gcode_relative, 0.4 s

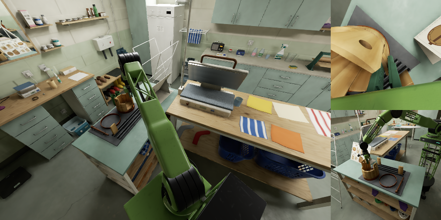R 1046 -266 131, 1 0 -100, -22 -98 0, 12. Base. Camera 2 141 952, 54 -47 -69, -66 -75 0

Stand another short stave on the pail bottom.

G91 G1 X-0.1 Y0.1 Z-12.9 A0.0 B0.0 C0.0 S8.0
